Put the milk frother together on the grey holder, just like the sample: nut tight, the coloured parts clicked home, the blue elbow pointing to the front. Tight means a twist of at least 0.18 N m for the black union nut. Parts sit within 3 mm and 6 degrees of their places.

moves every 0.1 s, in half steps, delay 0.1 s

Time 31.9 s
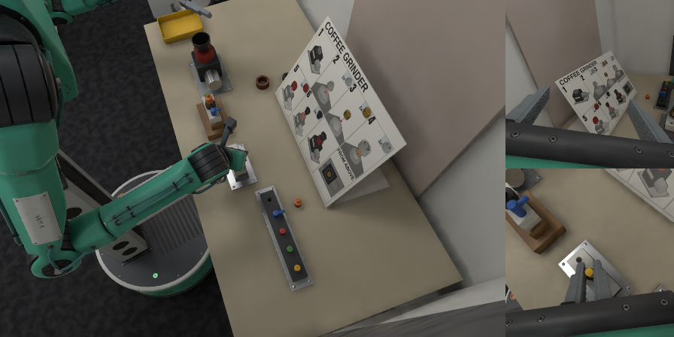C563 R473719370517581557596500472010e382682296 L471655452583507444446536424110e337679482

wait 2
R498502498498500502540
R498500498498500502540
R498498500500500500540
hold
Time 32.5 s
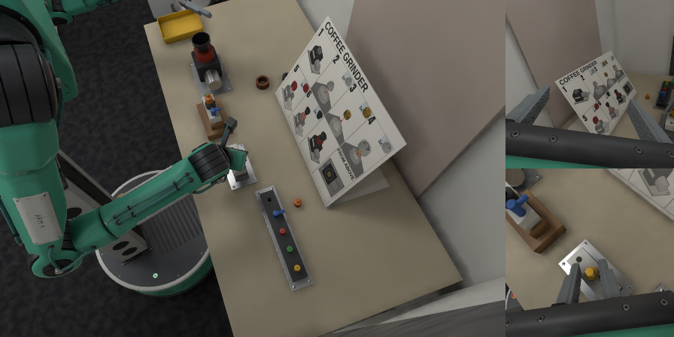C563 R473719369516581556596500472047e382682296 L471655452583507444446536424110e337679482

R498492498e504498492
R498484498
R498470498
R496456498500498498500
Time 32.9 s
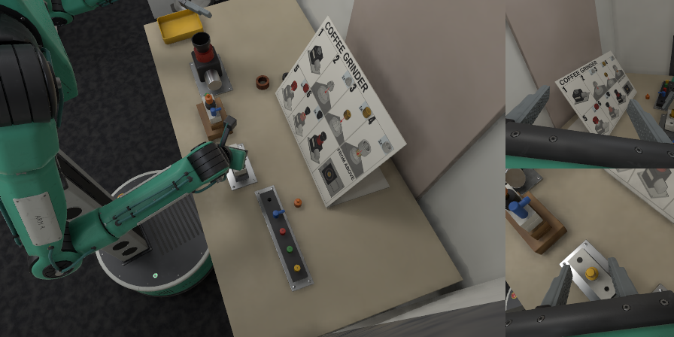C563 R473717370516581556596500472054e383681295 L471655452583507444446536424110e337679482

R486450500496490494500
R470448505492480488500
R450450515486464478500
R435456529479446468500
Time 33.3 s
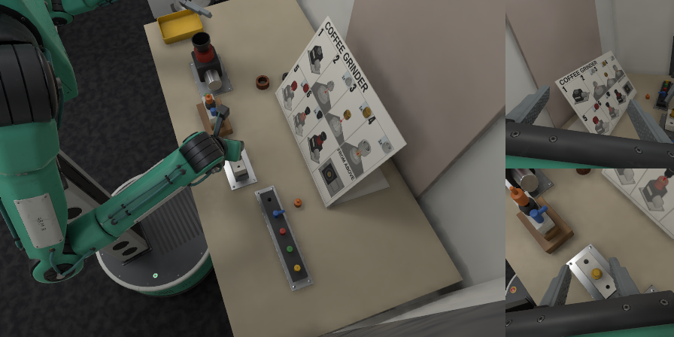C563 R470707370516582555598495479054e384681293 L471655452583507444446536424110e337679482

R433458549475430463500e561498463
R446458571473418459500
R474464589471412459500
R502470600471412461500
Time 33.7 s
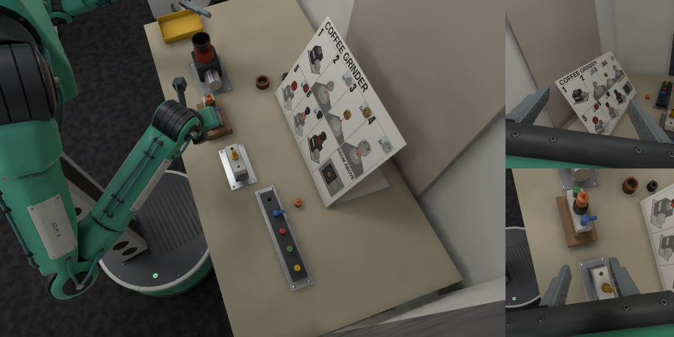C563 R457698381513587547590470531054e396681286 L471655452583507444446536424110e337679482

R526478603471410463500
R542490603471408467500
R556502599473404469500
R566512593475404473500
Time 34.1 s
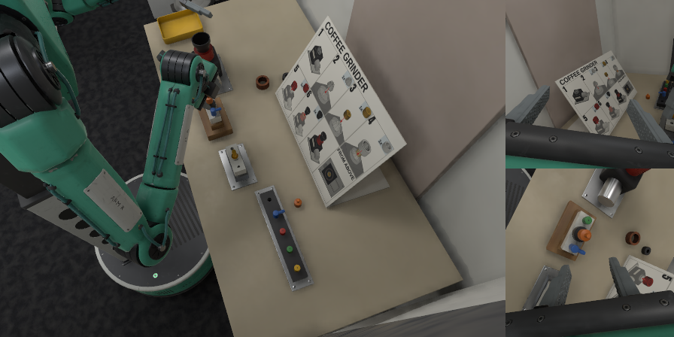C563 R461694402511593535540463584054e432685304 L471655452583507444446536424110e337679482

R574522586475404475500
R578532582476404479500
R580540576478404480500
R582546572480402482500
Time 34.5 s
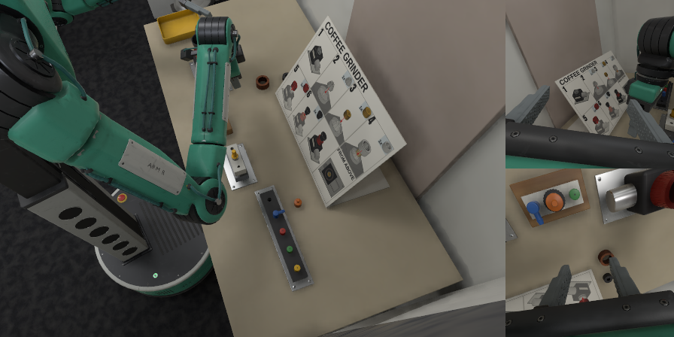C563 R477700421507597524468480592054e461675321 L471655452583507444446536424110e336679482

R581552568480400486500
R581558562480400490500
R581564558482400492500
R579566552482402494500
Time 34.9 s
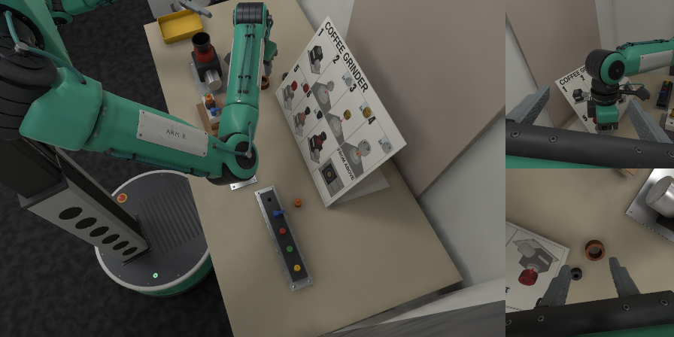C563 R494712436503599512412497547054e477663338 L471655452583507444446536424110e336679482

R573560546486412496500
R561552539488426498500
R543536525492446500500
R526520515496466500500
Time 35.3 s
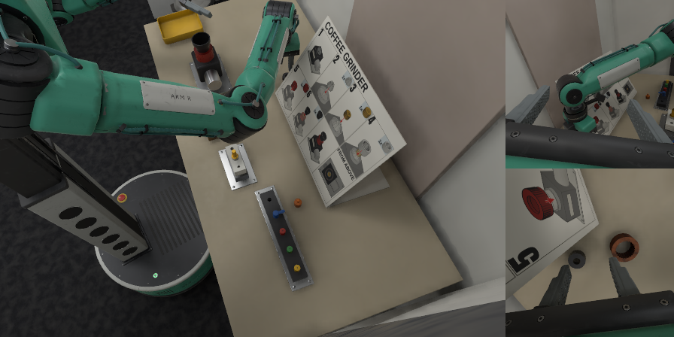C563 R509726446500600501401500484054e481652358 L471655453583507444446536424110e336679482

R512508506500484500500
hold
hold
hold
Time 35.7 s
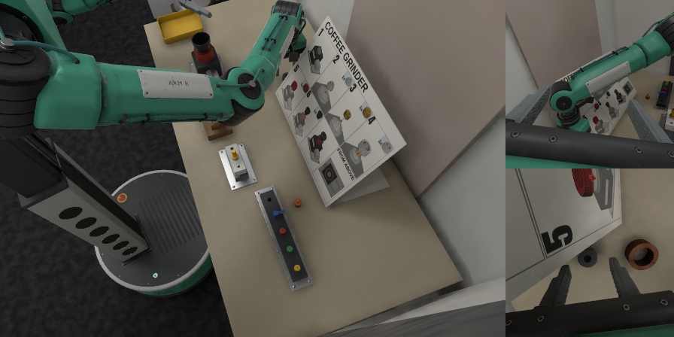C563 R513729448499600499405499469054e480650365 L471655452583507444446536424110e336679482

R502508498
R504518498
R502528496
R502532496502500498500
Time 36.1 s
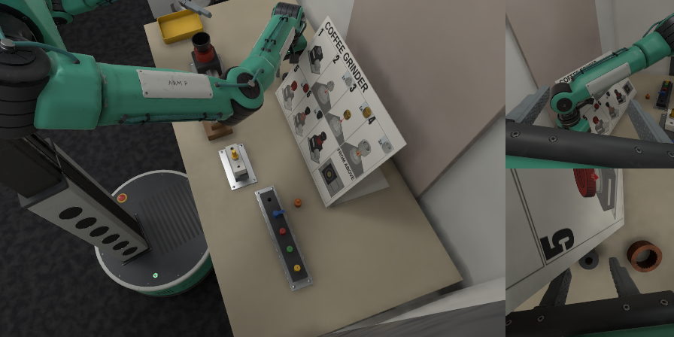C563 R514732448499600499405499469054e478651366 L471655452583507444446536424110e336679482

R502526496
R500514496
R498506498
R498500498
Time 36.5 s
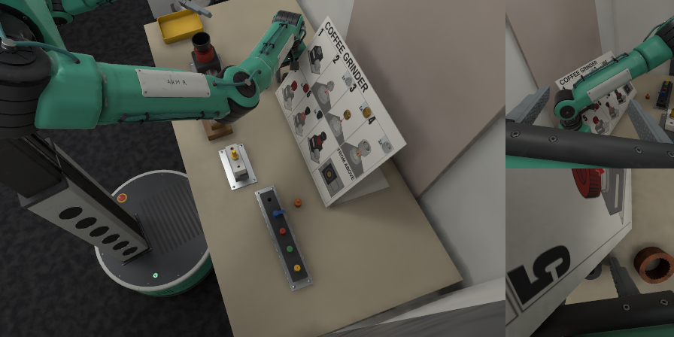C563 R514737447500600500405500469054e477652367 L471655452583507444446536424110e336679482

hold
hold
hold
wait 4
R500488496
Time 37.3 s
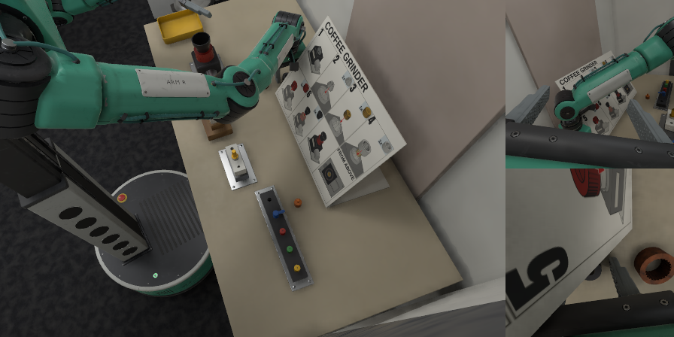C563 R514737448500600500405500469054e477652367 L471655452583507444446536424110e336679482

R498478494
R498468496
R498464496
R500466496
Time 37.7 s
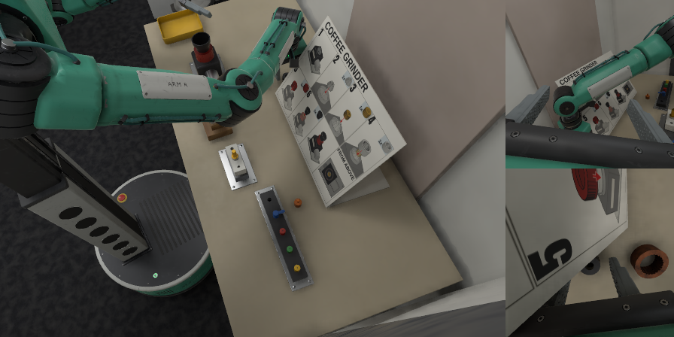C563 R514732447500600500405500469054e478651365 L471655452583507444446536424110e336679482

R498474496
R498484496
hold
hold
